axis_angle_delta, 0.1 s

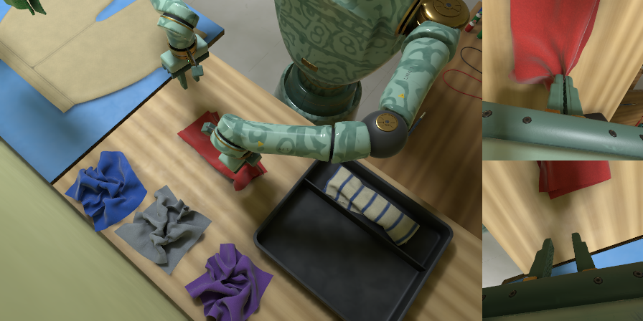R 474 -186 101, 0 2 -100, 98 -17 0, 29. L 529 70 60, -28 1 -96, -96 5 28, 2. Base. Camera 856 304 933, -32 -26 -91, -65 76 1

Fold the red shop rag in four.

right position: 0.0 0.0 0.0
left position: 0.4 0.0 0.8; rotation: 0.01 1.00 0.01 3.3; gripper: 0.2
base: 0.0 0.0 0.0
